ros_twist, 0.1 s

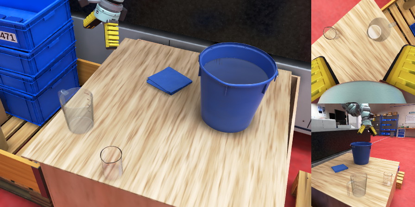R 492 127 967, 40 1 -92, 28 -95 11, 87. Camera 668 974 1444, -30 -70 -65, -93 38 2

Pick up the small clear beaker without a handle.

twist: {linear: {x: 0.016, y: 0.157, z: -0.028}, angular: {x: 0.23, y: -0.56, z: 0.61}}
gripper: {position: 0.087}
